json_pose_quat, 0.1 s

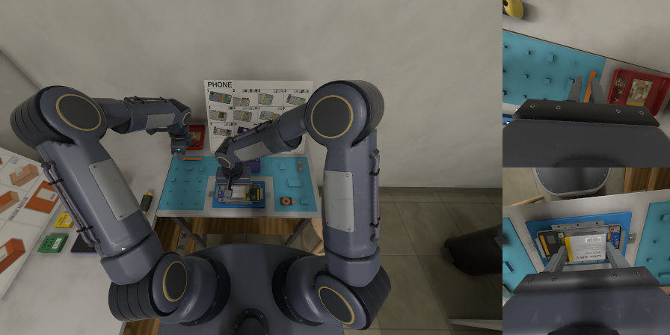R 374 59 804, 0 0 -100, 1 100 0, 74. L 524 294 826, 0 26 -97, 99 15 4, 17. Base. Head 0 56. Camera 44 2 1444, 56 0 -83, 0 -100 0
{"right": {"position": [0.374, 0.059, 0.804], "rotation": [0.002, -0.006, -1.000, 0.001], "gripper": 0.074}, "left": {"position": [0.524, 0.294, 0.826], "rotation": [0.085, -0.646, -0.752, -0.100], "gripper": 0.017}, "base": [0.000, 0.000, 0.000], "head": [0.000, 0.977]}

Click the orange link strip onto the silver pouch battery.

{"right": {"position": [0.374, 0.060, 0.801], "rotation": [0.002, -0.006, -1.000, 0.000], "gripper": 0.068}, "left": {"position": [0.539, 0.310, 0.812], "rotation": [0.102, -0.697, -0.702, -0.107]}}
